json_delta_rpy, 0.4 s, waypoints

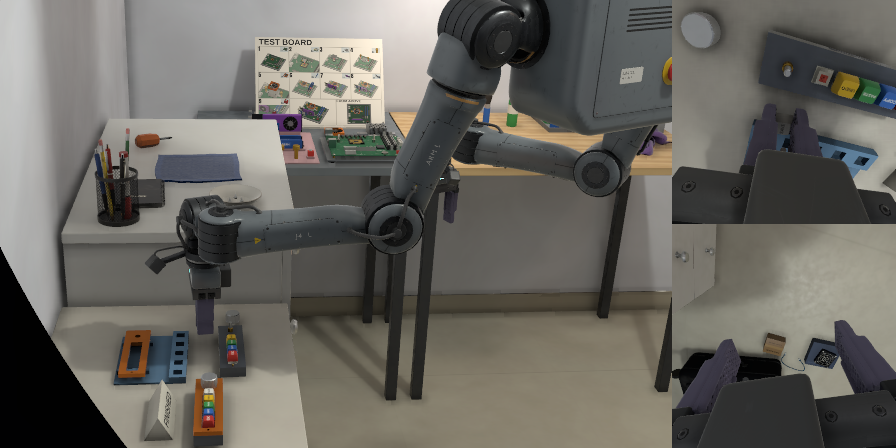R 463 -26 873, 0 0 -100, 0 -100 0, 94. L 301 600 842, 1 0 -100, -95 33 -1, 17. Base. Camera -1063 1198 1641, 78 -50 -37, -52 -85 4

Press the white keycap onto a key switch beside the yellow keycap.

{"right": {"position": {"x": -0.3, "y": -0.2, "z": 0.2}}, "left": {"position": {"x": -16.4, "y": -16.8, "z": 20.2}, "rotation": {"roll": -0.3, "pitch": 0.4, "yaw": 39.8}, "grip": 0.00}, "base": {"forward": 0.1, "left": -0.1, "turn_left": 0.0}}
